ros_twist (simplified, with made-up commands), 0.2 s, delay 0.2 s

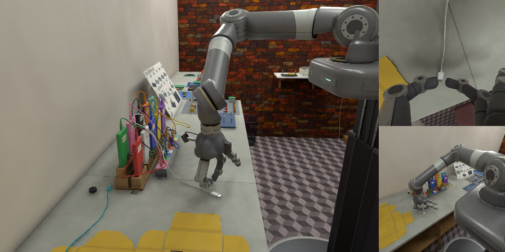R 509 133 848, -4 -5 -100, -57 -82 7, 13, tips 0 -19 158, 30 125 157, 0 17 160, -30 125 157. Base. Camera 583 951 1338, 0 -94 -34, -100 1 -1

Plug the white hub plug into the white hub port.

twist: {linear: {x: 0.012, y: -0.011, z: -0.081}, angular: {x: 0.00, y: 0.00, z: -0.02}}
gripper: {position: 0.013}
thumb: {thumb_x: 0.000, thumb_y: 0.000, thumb_z: 0.000}
index: {index_x: 0.000, index_y: 0.000, index_z: 0.000}
middle: {middle_x: 0.000, middle_y: 0.000, middle_z: 0.000}
ring: {ring_x: 0.000, ring_y: 0.000, ring_z: 0.000}
cmd_vel: {linear: {x: 0.000, y: 0.000}, angular: {z: 0.00}}
